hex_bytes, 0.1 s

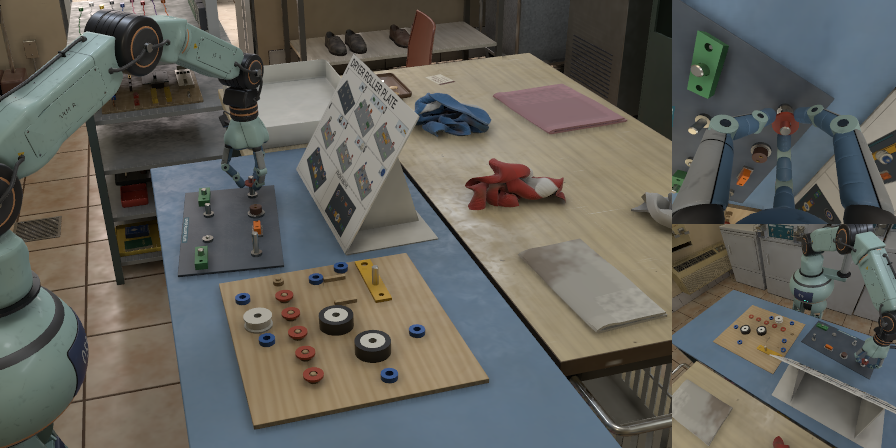R -221 780 1686, -1 100 1, 99 1 13, 25, tips 0 -19 146, 18 11 146, -19 11 146. Base. Camera 1685, -2 47 88, 100 4 0

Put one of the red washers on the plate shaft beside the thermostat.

80080081A800800800ECC800800800800800800800800800800800800
